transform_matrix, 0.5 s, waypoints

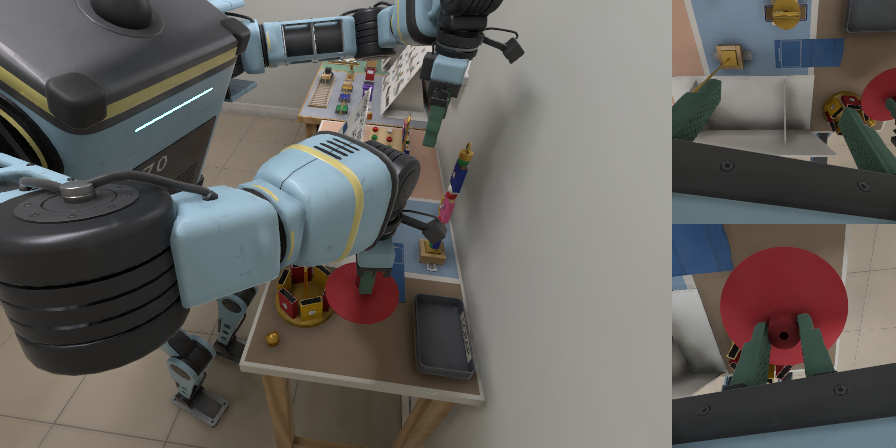R 506 -32 164, 0 0 -100, 38 -93 -1, 27. L 541 216 336, 0 0 -100, 0 -100 0, 110. Base. Camera 570 -389 614, -24 69 -68, 93 37 5
right matrix: 0.926 0.377 -0.003 0.506 0.377 -0.926 0.005 -0.032 -0.001 -0.006 -1.000 0.164; gripper: 0.027
left matrix: 1.000 0.000 0.001 0.541 0.000 -1.000 -0.002 0.216 0.001 0.002 -1.000 0.336; gripper: 0.110
base: 0.000 0.000 0.000

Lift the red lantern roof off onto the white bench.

right matrix: 0.929 0.371 0.006 0.526 0.371 -0.929 0.003 -0.036 0.007 0.000 -1.000 0.057; gripper: 0.000
left matrix: 1.000 0.001 0.000 0.541 0.001 -1.000 0.000 0.216 0.000 0.000 -1.000 0.335
base: -0.001 0.000 -0.001
